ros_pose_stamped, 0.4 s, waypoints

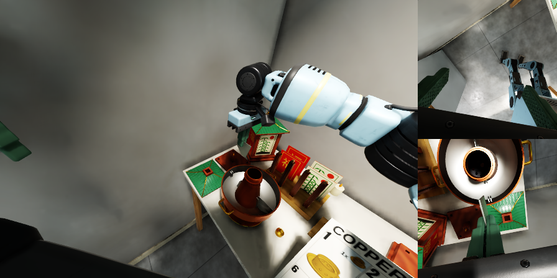R 534 -21 308, 0 0 -100, -71 71 0, 1. L 240 399 466, 0 0 -100, 0 -100 0, 110. Base. Camera 145 17 614, 77 16 -62, 20 -98 0
right_pose: {position: {x: 0.5335, y: -0.0208, z: 0.3082}, orientation: {x: -0.384, y: 0.923, z: 0.000, w: 0.000}}
right_gripper: {position: 0.0010}
left_pose: {position: {x: 0.2403, y: 0.3993, z: 0.4660}, orientation: {x: 1.000, y: 0.000, z: 0.002, w: 0.001}}
left_gripper: {position: 0.1100}
base: {forward: 0.0000, left: 0.0000, turn_left: 0.000}

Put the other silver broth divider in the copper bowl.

right_pose: {position: {x: 0.5334, y: -0.0169, z: 0.1848}, orientation: {x: -0.392, y: 0.920, z: 0.000, w: -0.001}}
right_gripper: {position: 0.0001}
left_pose: {position: {x: 0.2406, y: 0.3993, z: 0.4661}, orientation: {x: 1.000, y: 0.000, z: 0.002, w: 0.000}}
base: {forward: 0.0001, left: 0.0000, turn_left: 0.000}
